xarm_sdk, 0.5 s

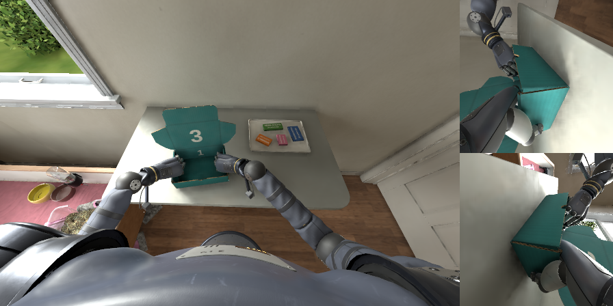R 475 58 877, 74 8 -67, -15 99 -6, 4, tips 12 37 123, 19 55 123, 4 56 123, -13 56 121, -27 58 109. L 431 262 887, 72 16 -68, -22 98 0, 3, tips 10 -28 123, 21 -45 124, 4 -46 123, -13 -46 121, -27 -49 109. Base. Head 5 56. Camera 116 6 1483, 55 5 -83, 8 -100 0
right.set_servo_cartesian([475.2, 57.8, 876.9, -175.2, 47.9, -167.6])
right.set_gripper_position(33)
right.move_thumb(11.8, 37.0, 123.0)
right.move_index(19.4, 55.3, 123.4)
right.move_middle(4.3, 56.2, 123.1)
right.move_ring(-13.1, 56.0, 121.4)
right.move_little(-27.1, 58.0, 109.2)
left.set_servo_cartesian([430.8, 261.6, 886.7, 179.9, 47.4, -167.7])
left.set_gripper_position(28)
left.move_thumb(10.2, -27.8, 122.7)
left.move_index(20.9, -45.5, 124.0)
left.move_middle(3.9, -46.3, 123.1)
left.move_ring(-12.9, -46.3, 121.2)
left.move_little(-27.1, -48.7, 109.4)
base.move(0.0, 0.0, 0.0)
head.move(4.8, 56.4)

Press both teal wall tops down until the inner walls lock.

right.set_servo_cartesian([475.4, 56.3, 867.2, -175.7, 48.8, -167.0])
right.set_gripper_position(1)
right.move_thumb(19.7, 69.9, 106.1)
right.move_index(20.2, 42.2, 117.4)
right.move_middle(4.5, 51.8, 121.3)
right.move_ring(-12.3, 51.0, 119.4)
right.move_little(-27.2, 57.9, 109.2)
left.set_servo_cartesian([431.3, 260.8, 857.9, 179.5, 48.9, -168.3])
left.set_gripper_position(0)
left.move_thumb(15.8, -44.5, 119.0)
left.move_index(20.0, -38.9, 120.8)
left.move_middle(4.7, -44.2, 123.1)
left.move_ring(-12.0, -43.6, 119.5)
left.move_little(-27.2, -48.6, 109.4)
head.move(4.9, 56.3)
